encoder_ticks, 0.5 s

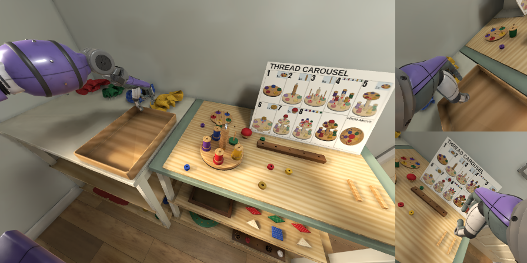R joints 102 71 -43 105 -102 83 -161, 534 -346 231, 0 0 -100, 99 17 0, 12, tips 17 28 106, 18 66 108, 6 43 74, -10 40 66. L joints 140 72 -111 86 98 -49 -3, 587 404 126, 0 0 -100, -97 26 0, 26, tips 15 -18 124, 16 -75 126, 6 -43 74, -10 -40 66. Torso joints 331. Base. Head 20 43. Camera 190 27 436, 69 24 -68, 33 -94 0
3204,2861,1563,3242,885,2993,211,12,17,28,106,18,66,108,6,43,74,-10,40,66,3636,2866,789,3021,3159,1493,2010,26,15,-18,124,16,-75,126,6,-43,74,-10,-40,66,331,0,0,2048,2271,2540

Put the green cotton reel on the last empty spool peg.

3204,2861,1563,3241,885,2993,211,12,17,27,106,17,66,108,6,43,74,-10,40,66,3629,2841,790,3046,3122,1504,2075,26,15,-19,124,16,-76,126,6,-44,73,-10,-41,66,331,0,0,2048,2270,2539
